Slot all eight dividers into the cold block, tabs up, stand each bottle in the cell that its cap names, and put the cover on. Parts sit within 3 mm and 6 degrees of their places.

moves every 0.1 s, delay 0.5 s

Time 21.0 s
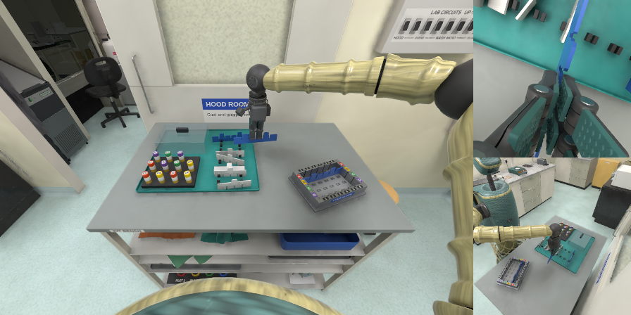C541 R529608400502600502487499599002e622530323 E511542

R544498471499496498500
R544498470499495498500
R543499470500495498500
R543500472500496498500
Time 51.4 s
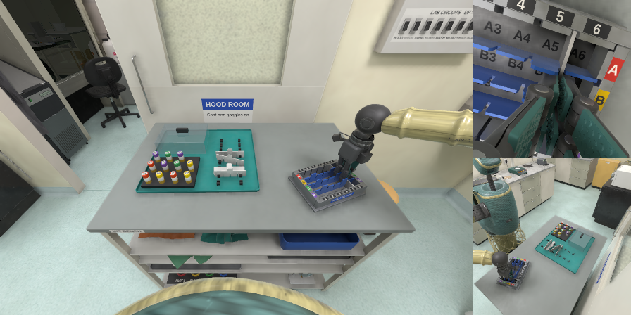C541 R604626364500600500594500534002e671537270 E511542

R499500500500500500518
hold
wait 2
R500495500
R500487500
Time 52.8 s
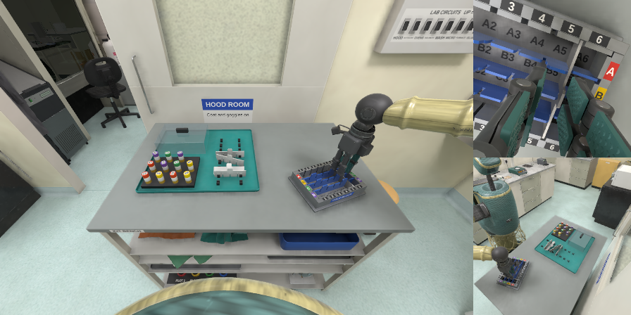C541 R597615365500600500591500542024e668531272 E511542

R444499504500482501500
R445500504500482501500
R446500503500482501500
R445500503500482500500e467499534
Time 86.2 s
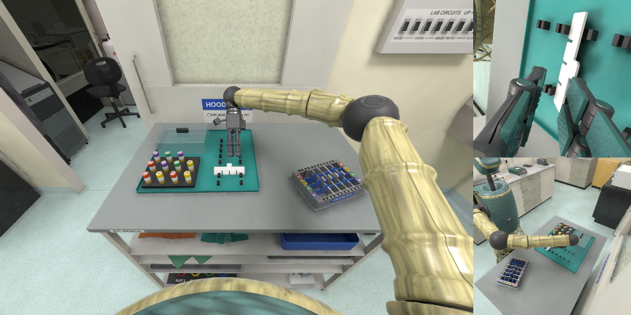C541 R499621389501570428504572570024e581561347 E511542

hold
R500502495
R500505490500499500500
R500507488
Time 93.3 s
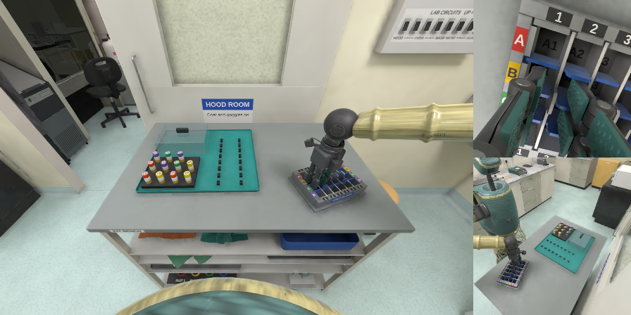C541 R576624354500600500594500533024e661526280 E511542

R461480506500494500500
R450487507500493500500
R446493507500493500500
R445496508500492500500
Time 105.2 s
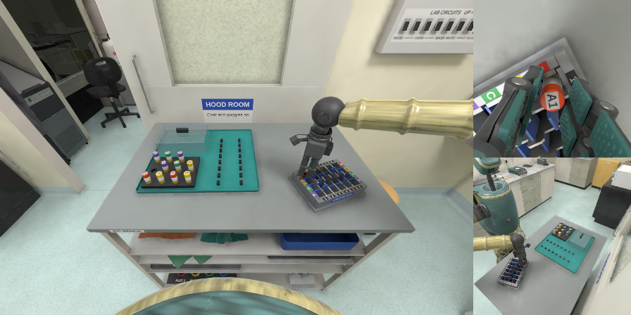C541 R569618364500600501543499590030e660536289 E511542

R448497499
R448499499
R448499499
R448499499
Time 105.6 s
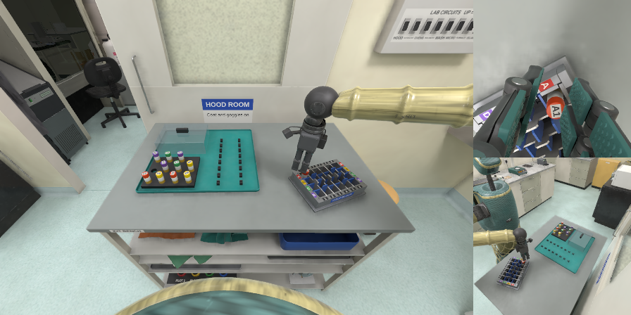C541 R557611364500600501543499590030e651529297 E511542

R449500499
R448500499
R448499500e459499525
R448499500e458500523
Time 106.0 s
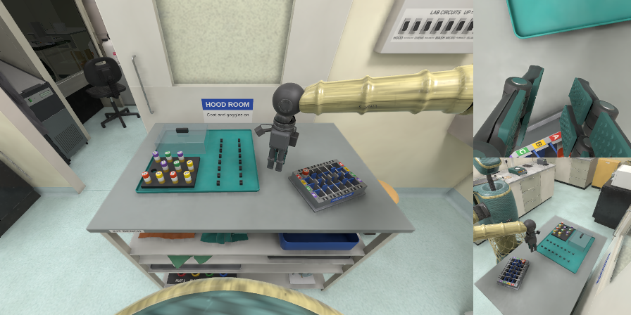C541 R534610363501600501543499590030e635524311 E511542

R448500499
R448500499
R448500499
R448500499500499501500
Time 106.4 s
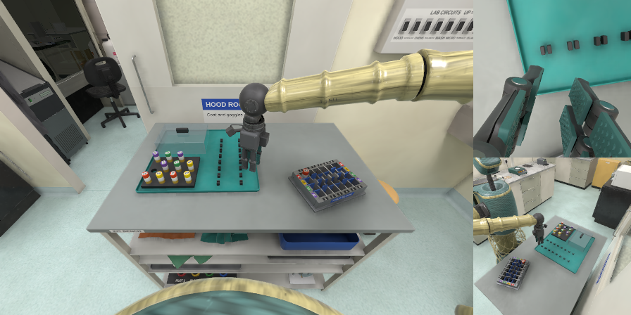C541 R511609363501600501543499590030e616522322 E511542

R449499499
R449499499
R448500499500500500500
R448500499
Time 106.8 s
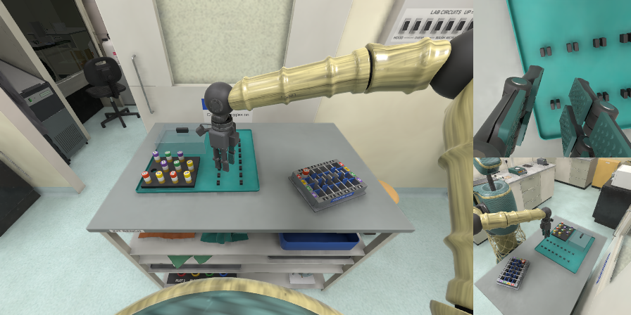C541 R488609363501600501543499590030e596520331 E511542

R448500499
R448500499
R448501500
R450503500
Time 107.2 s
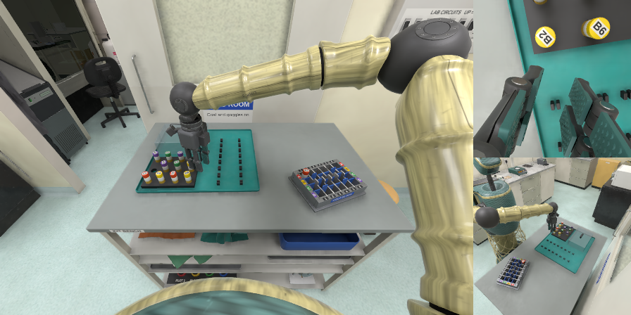C541 R465609363500600500543500590030e575521336 E511542

R454505499
R460506499
R469508500
R479509500
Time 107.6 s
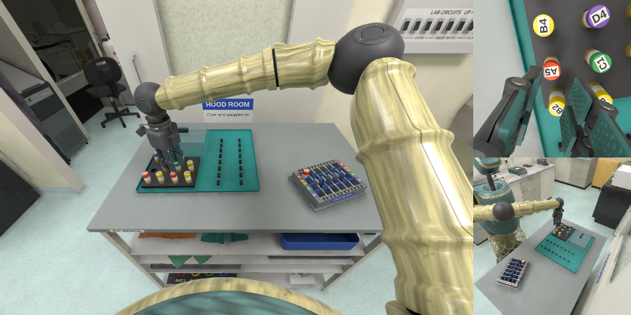C541 R442609362501600500543500590030e553524338 E511542

R490509500
R496506500
hold
hold
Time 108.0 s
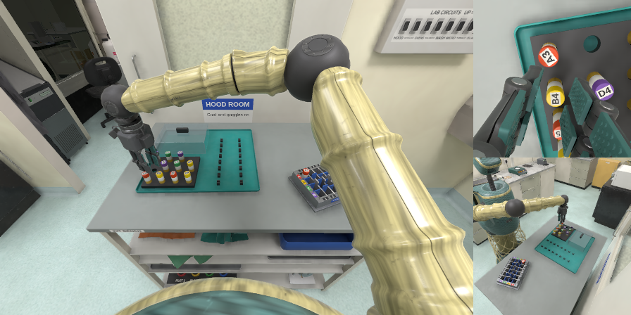C541 R423611362501600500543500590030e536528338 E511542

hold
hold
hold
R501500500
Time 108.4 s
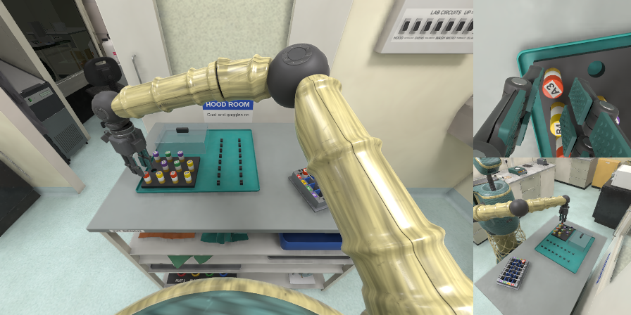C541 R418615362501600500543500590030e532530338 E511542

hold
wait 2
R500507500
R500514501
R499515501
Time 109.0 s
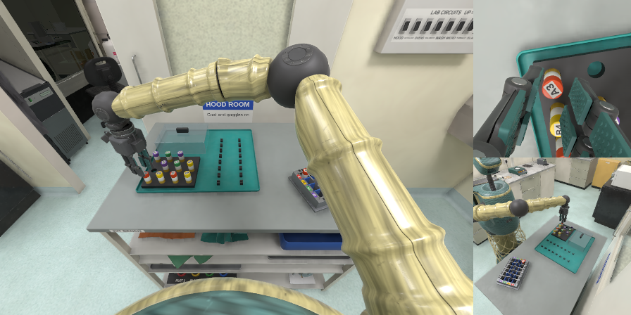C541 R419615362500600500543500590030e533530338 E511542

R499511500
R500505499
hold
hold
hold
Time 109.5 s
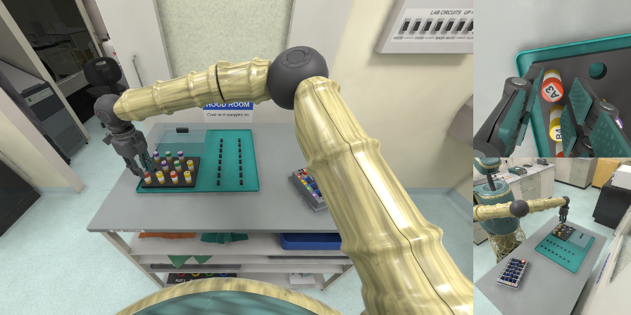C541 R419618363500600500543499590030e532532339 E511542

R500500500500500500487
hold
hold
hold
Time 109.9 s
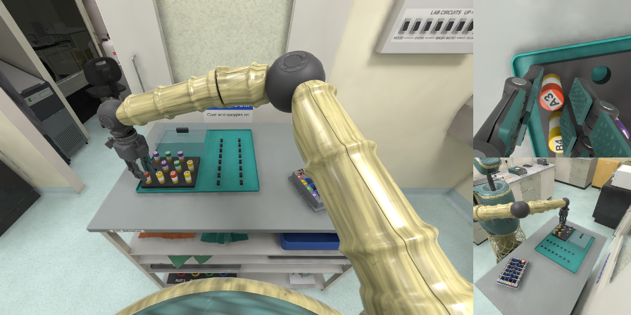C541 R419621363500600500543500590030e532533339 E511542

hold
R500499500500500500496
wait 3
R500492499
R500483499
R503471500
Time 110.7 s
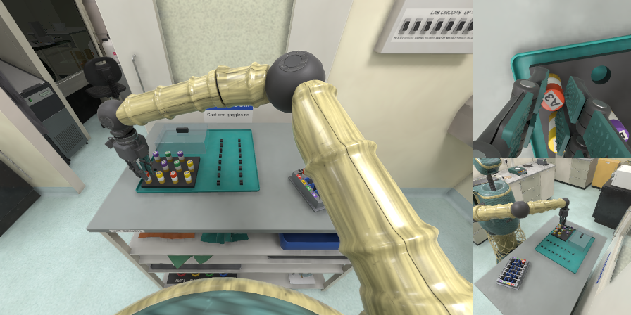C541 R419620363500600500543500590020e532533339 E511542

R509463501
R521460501
R533464501
R543473501
R549481502
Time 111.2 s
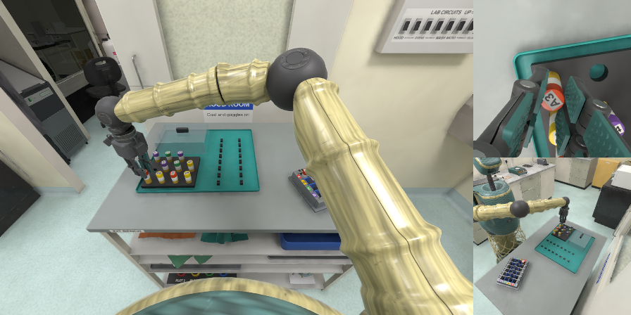C541 R419615362500600500543499590019e533529338 E511542

R551489502
R552494503
R553498503
R553500502
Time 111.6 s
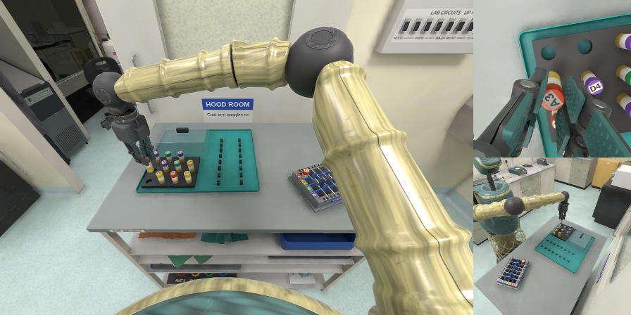C541 R429599363500600501543499590019e548521336 E511542

R553501502
R553501502
R553501502
R553501502
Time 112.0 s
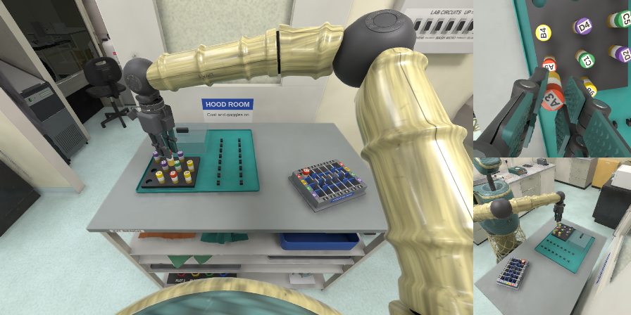C541 R452595364500600501543499590019e570517335 E511542

R553500503
R552500503
R552500502
R552501502
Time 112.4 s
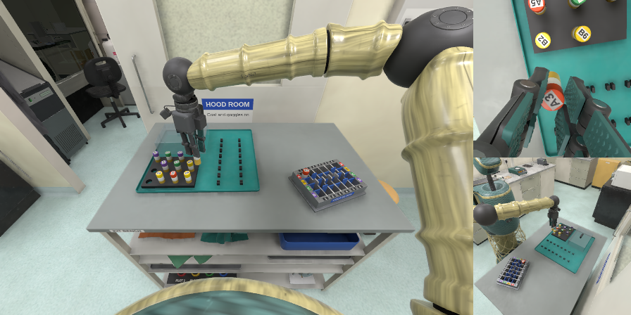C541 R475595365500600500543500590019e591517330 E511542

R552500502
R552500502
R551500502
R552500502
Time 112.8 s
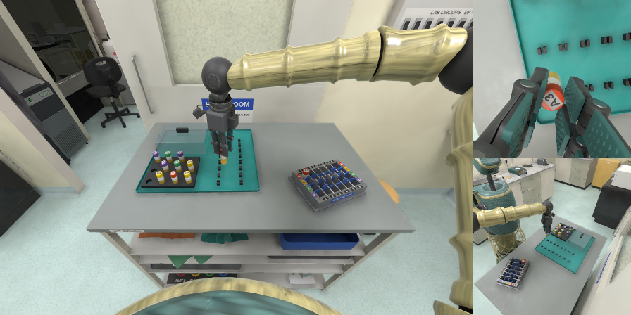C541 R498595366500600500543500590019e612519323 E511542

R552500502
R551500502e536512474
R552500502
R552501503
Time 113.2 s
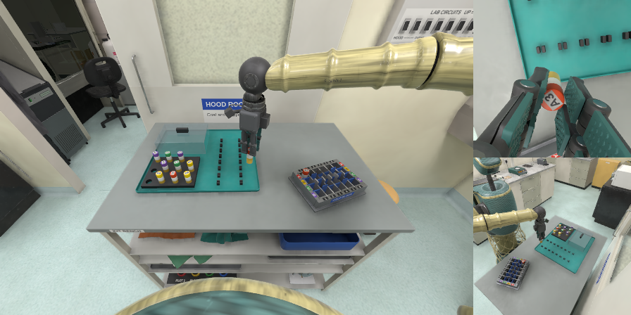C541 R521595366500600500543500590019e631521313 E511542

R552501502
R551502502
R548504502
R544506502e522514477
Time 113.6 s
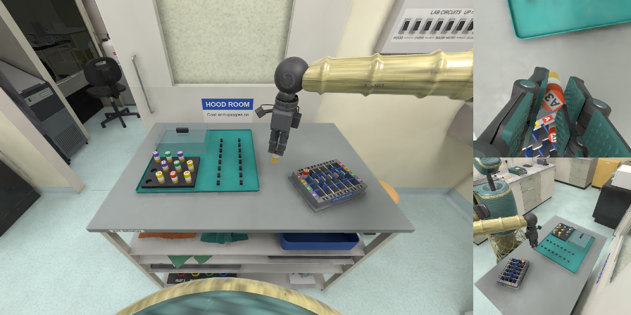C541 R545596367500600500543500590019e647526301 E511542

R536507502e518514482
R527509502
R515509501
R506508500
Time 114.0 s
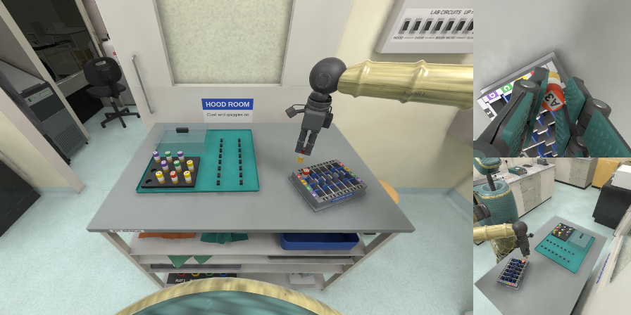C541 R568597368499600500543500590019e659531288 E511542

hold
R500501500
hold
hold
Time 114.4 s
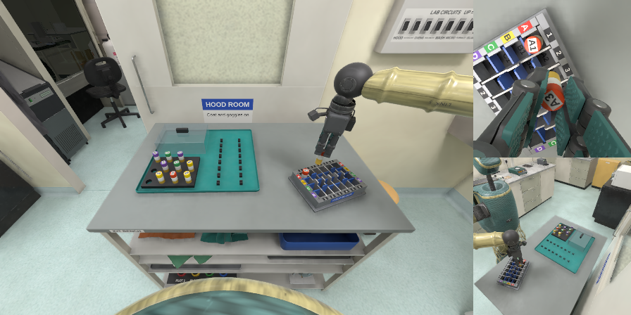C541 R582601369500600500543500590019e665536282 E511542

hold
hold
R499499500
R498499500
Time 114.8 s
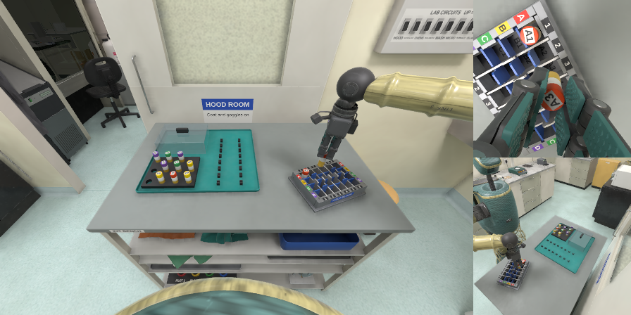C541 R583602369500600500543500590019e666537282 E511542

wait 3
R500506499501500500500
R500513499501500499500
R500516500
R499517500
R499517500
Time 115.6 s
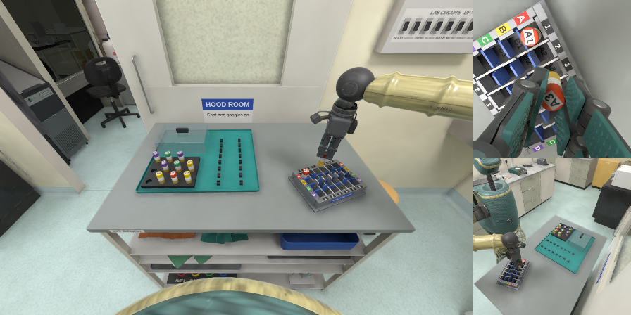C541 R583602369500600500543500590019e665537282 E511542

R499518499
R500518499
R500517500
R499513501
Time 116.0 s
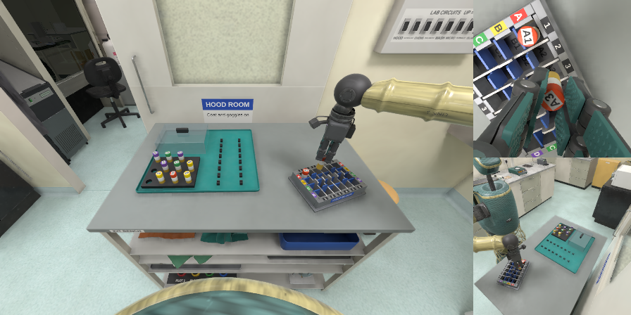C541 R583608369501600501543499590019e666539283 E511542

R499509500
R500505499
hold
R500500500
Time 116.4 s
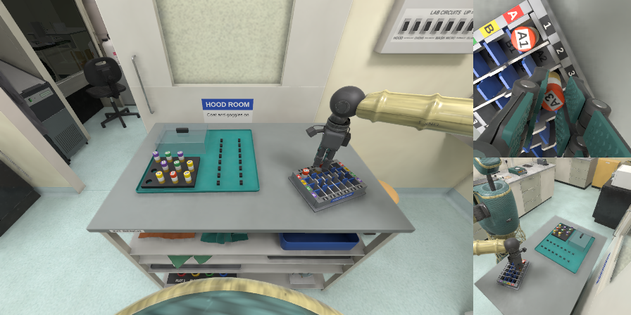C541 R583616368501600501543499590019e666541284 E511542

hold
R499500500500500500510
hold
hold
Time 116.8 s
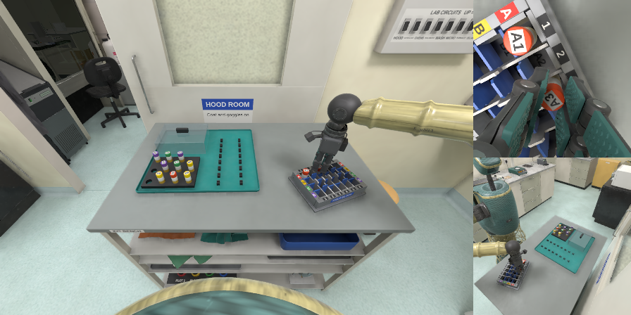C541 R583619368501600501543499590019e666542284 E511542

hold
R499498500
R499492500
R497485500
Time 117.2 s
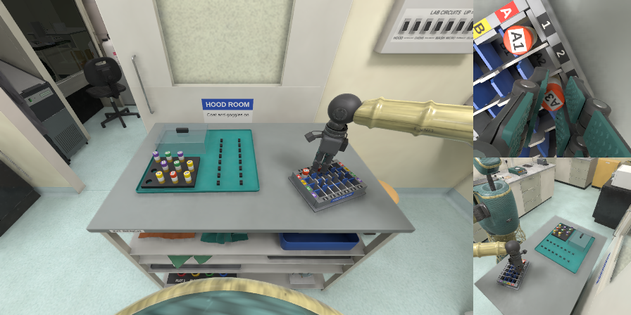C541 R583619368501600501543499590023e666542284 E511542

R483481499e494492506
R467481499e487490516
R455487499
R450492498
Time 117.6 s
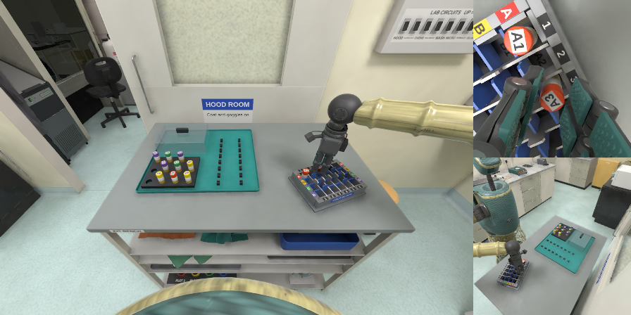C541 R583619368501600501543499590030e666542284 E511542

R448495497
R447497497
R447499497e470493530
R448500498
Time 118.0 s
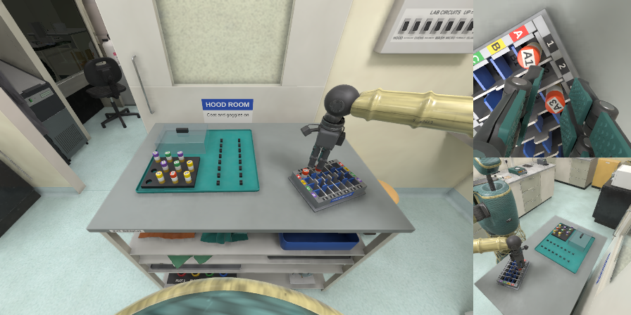C541 R573611368501600501543499590030e660537290 E511542

R448500498
R448499498
R448499497
R448499497500500501500
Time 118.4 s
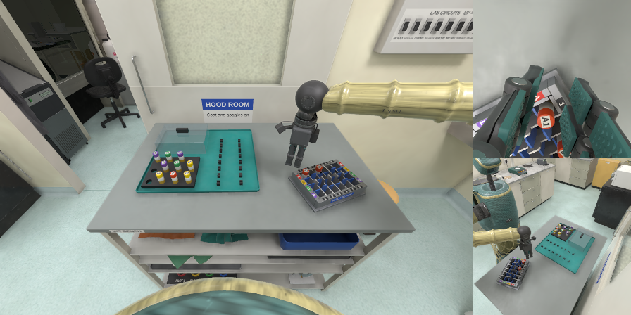C541 R551609367501600501543499590030e647532303 E511542

R448499498e462497525
R448500498
R448500498
R449500497500500501500
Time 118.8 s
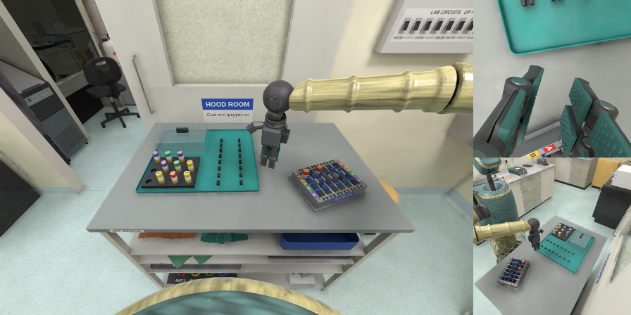C541 R528609366501600501543499590030e631528316 E511542

R448499497
R449500498
R448500498
R448500497
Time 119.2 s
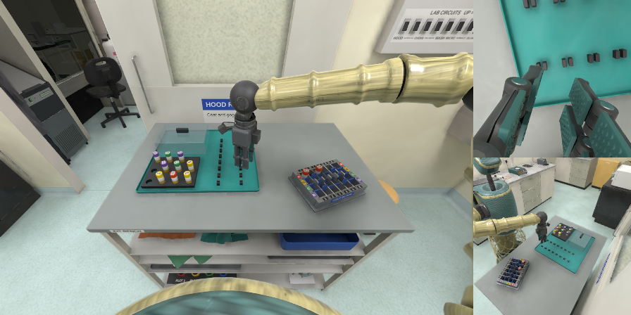C541 R505609365501600501543499590030e612526326 E511542

R449500497e455505513
R449502498e455507512
R452504498500500501500e456506509
R456505498e459505506
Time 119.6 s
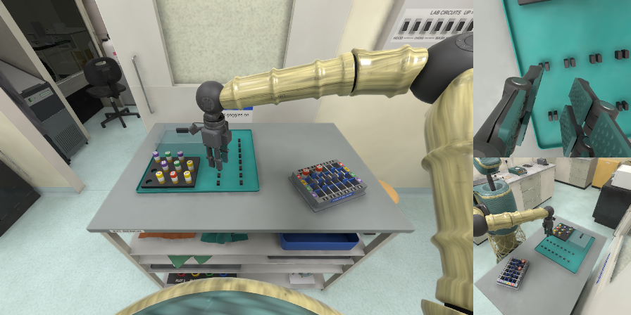C541 R482609365501600500543499590030e592524334 E511542

R464507498
R473509499
R485510499
R494508500
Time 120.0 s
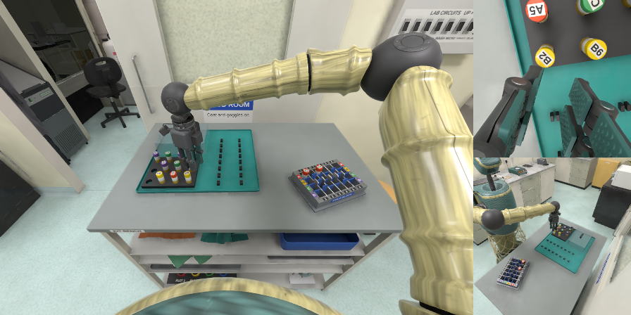C541 R459610364501600500543499590030e571527339 E511542

hold
R500501500
hold
hold
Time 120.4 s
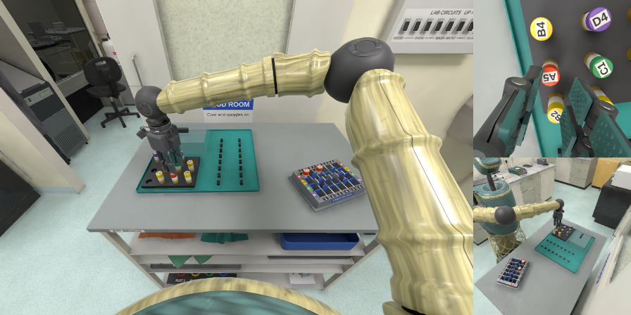C541 R445613363500600500543500590030e559529340 E511542

hold
hold
hold
hold
hold
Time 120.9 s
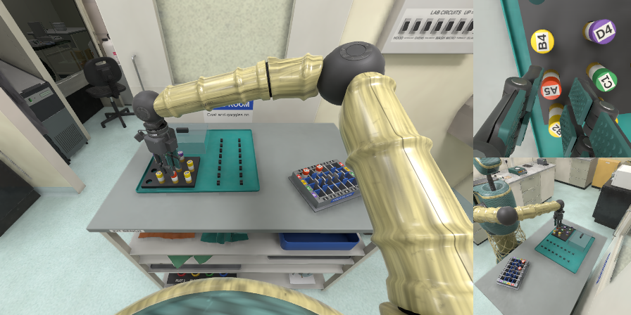C541 R444614363500600500543500590030e559529341 E511542

R500504499
R500509499
R500512499
R500512500
R500510500
R500506500
R500503500
hold
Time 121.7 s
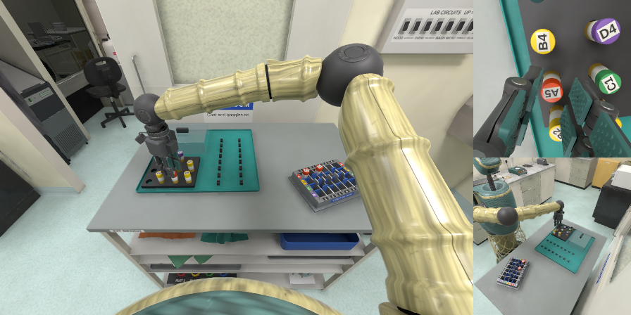C541 R444618363500600501543500590030e559531341 E511542

hold
hold
R500499500500500500487
hold
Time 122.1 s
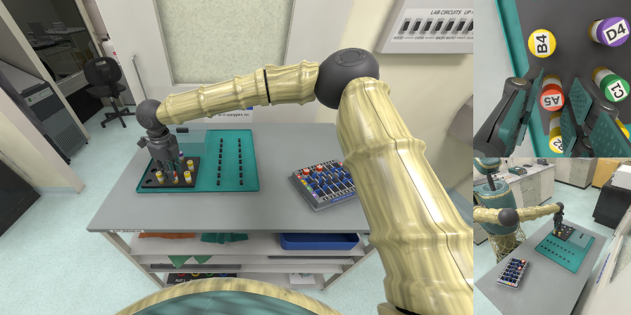C541 R444621363500600500543500590030e558532342 E511542

hold
hold
hold
R500500500500500500496
hold
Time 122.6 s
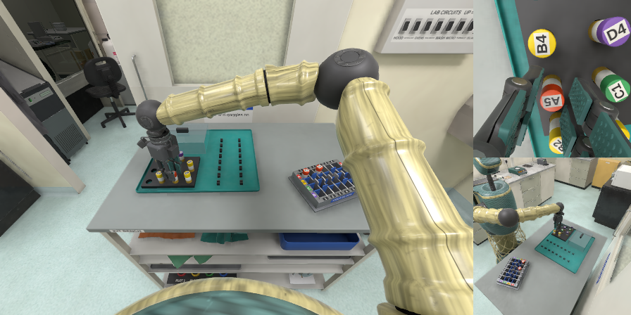C541 R444621363500600500543500590020e558532342 E511542

hold
R500492500
R501483500
R504470500
R508462500
R520460501
R533464502
R543472503
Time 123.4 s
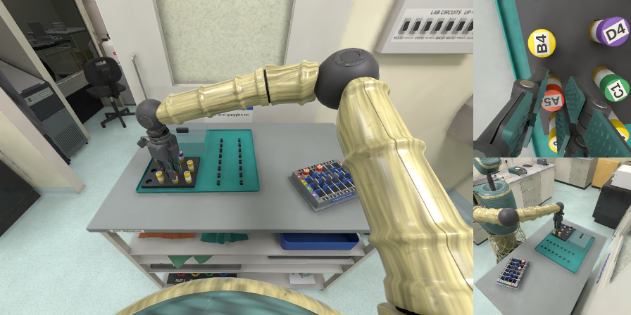C541 R444618363500600500543500590020e559531341 E511542

R548482503
R551489504
R552494504
R553498504
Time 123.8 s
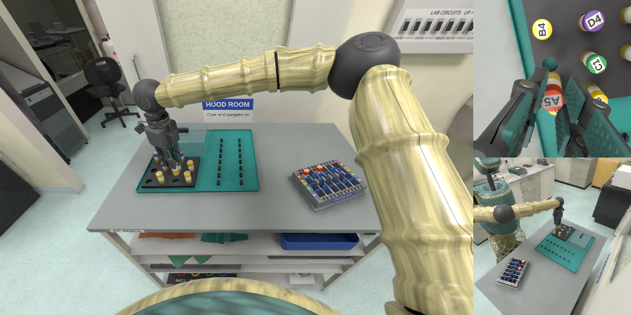C541 R451603363500600501543499590020e569522337 E511542

R553500504
R552501504
R552500504
R552500504
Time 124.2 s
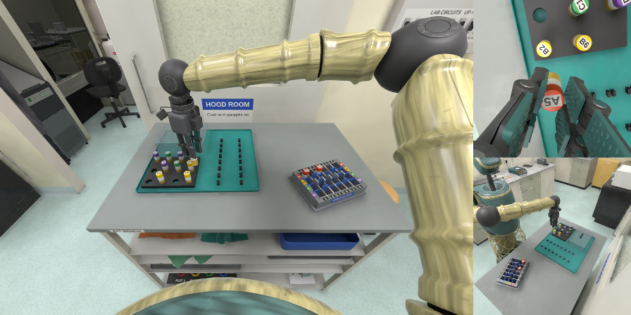C541 R472595365499600501543500590020e590520332 E511542

R552500504e543508481
R552500504e541509480
R552500504e539508478
R552500504e538508476
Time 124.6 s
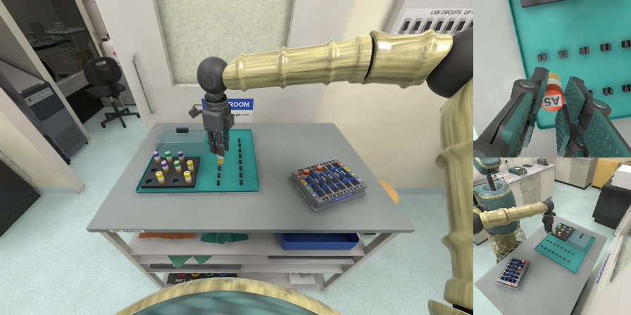C541 R495595366499600500543500590020e610521325 E511542

R551500504e536509476
R552500504e534509475
R552501504e533509474
R552500503e531510473
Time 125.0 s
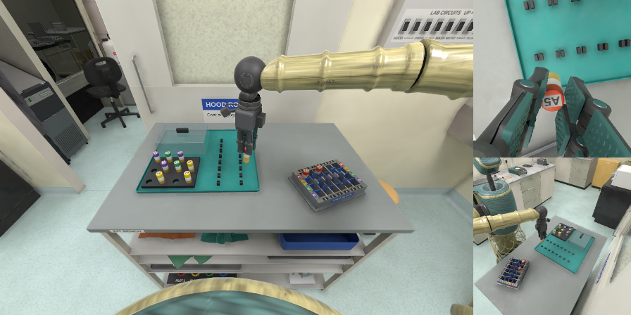C541 R518595368499600500543500590020e629525316 E511542

R551500503e529510473
R552500504e528510473
R552500504e526510473
R551501504e524512474
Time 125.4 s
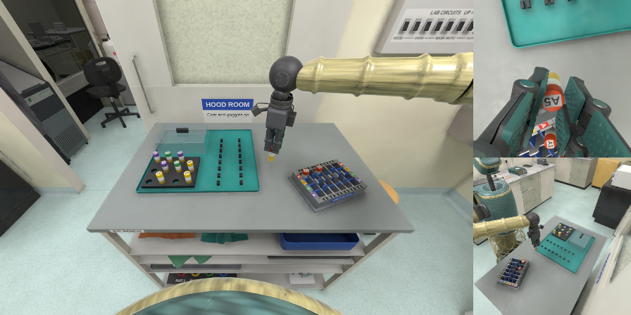C541 R542596370499600500543500590020e645529304 E511542

R551502504
R548504504
R544506504
R535508503
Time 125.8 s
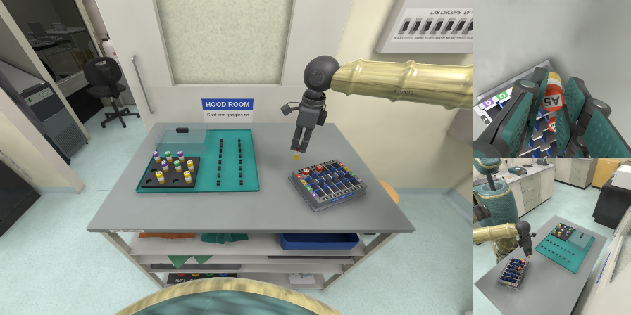C541 R565596371499600500543500590020e658534292 E511542

R526509502
R515509501
R506507500500500499500
R501504500
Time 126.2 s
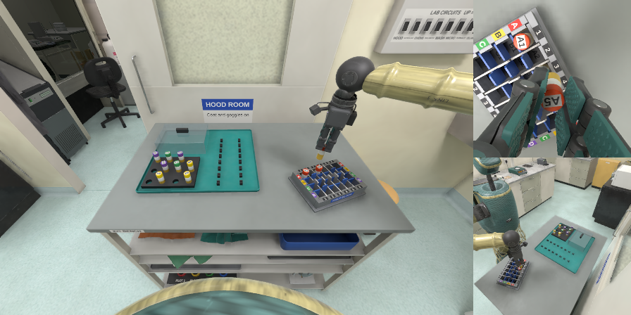C541 R587598373499600500543500590020e667539281 E511542

hold
hold
R500499500
R500500500
